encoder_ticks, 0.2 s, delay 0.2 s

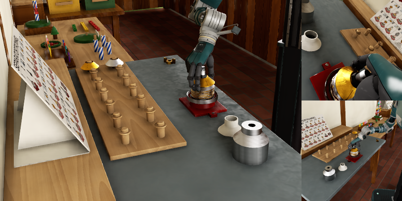R joints 3 35 -35 120 8 -70 48, 430 -96 86, 0 10 -99, 100 2 0, 73, tips 15 3 124, 24 91 125, 6 90 125, -10 41 63, -21 39 57. Torso joints 825. Base. Camera 1467 656 615, -65 -63 -42, -68 73 -4
2085,2441,1649,3419,2138,1253,2589,73,15,3,124,24,91,125,6,90,125,-10,41,63,-21,39,57,825,0,0,2048

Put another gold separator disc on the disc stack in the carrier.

2009,2323,1770,3419,2111,1235,2442,71,15,4,125,23,90,125,6,89,125,-10,41,63,-21,39,57,824,0,0,2048
